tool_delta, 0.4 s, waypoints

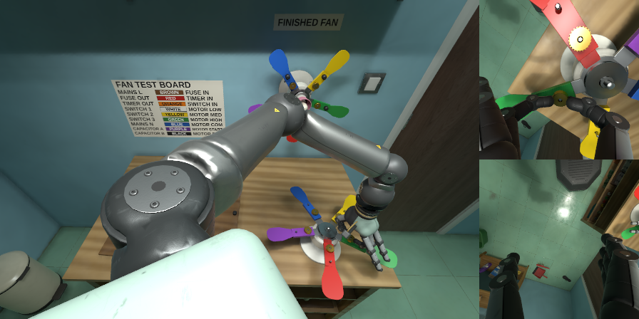R 537 331 -121, 0 100 0, -44 0 90, 126, tips 0 -75 145, 23 74 147, 0 74 147, -23 74 147. L 366 665 336, 5 100 -5, -55 7 83, 17, tips 0 20 128, 23 -103 129, 0 -15 129, -23 -101 131. Base. Head 64 42. Camera 785, 0 67 74, 100 0 0

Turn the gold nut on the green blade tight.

R500500500500500500500 L503501501500507606485t500491495i500500500m500516491r500498499 B500500500
